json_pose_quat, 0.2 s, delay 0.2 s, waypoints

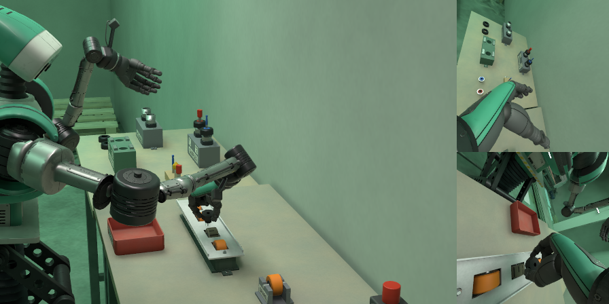R 484 -94 103, 18 33 -93, -77 63 7, 14, tips 14 27 124, 15 67 125, 6 45 63, -10 43 55, -22 42 50. L 444 361 375, 90 -29 -34, -12 -89 43, 96, tips 15 12 123, 21 -106 124, 4 -106 125, -13 -107 122, -28 -104 102. Base. Camera 89 -1733 796, 25 92 -30, 96 -26 1
{"right": {"position": [0.484, -0.094, 0.103], "rotation": [0.156, -0.416, 0.889, 0.111], "gripper": 0.014, "thumb": [0.014, 0.027, 0.124], "index": [0.015, 0.067, 0.125], "middle": [0.006, 0.045, 0.063], "ring": [-0.010, 0.043, 0.055], "little": [-0.022, 0.042, 0.050]}, "left": {"position": [0.444, 0.361, 0.375], "rotation": [0.221, 0.816, 0.069, 0.530], "gripper": 0.096, "thumb": [0.015, 0.012, 0.123], "index": [0.021, -0.106, 0.124], "middle": [0.004, -0.106, 0.125], "ring": [-0.013, -0.107, 0.122], "little": [-0.028, -0.104, 0.102]}, "base": [0.000, 0.000, 0.000]}

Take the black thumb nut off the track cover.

{"right": {"position": [0.473, -0.133, 0.103], "rotation": [0.153, -0.343, 0.922, 0.091], "gripper": 0.000, "thumb": [0.016, 0.037, 0.122], "index": [0.017, 0.057, 0.122], "middle": [0.006, 0.044, 0.062], "ring": [-0.010, 0.043, 0.056]}, "left": {"rotation": [0.221, 0.816, 0.070, 0.530]}, "base": [0.000, -0.001, 0.000]}
